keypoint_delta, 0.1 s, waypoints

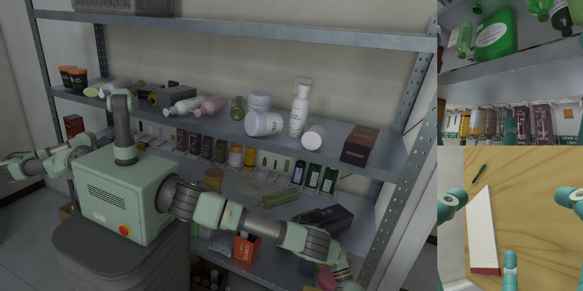R 523 875 496, 28 51 -81, -12 86 50, 98, tips 0 -56 147, 50 29 147, -50 29 146. L -471 738 1153, 43 85 30, -85 26 46, 142, tips 0 82 147, 71 -41 147, -71 -41 147. Base. Camera 1766, 2 44 90, 100 -5 0

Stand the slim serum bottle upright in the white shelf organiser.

R507436560499527515504473483t500510500i483490500m517490500 L500501499501501501501500501 B500500500
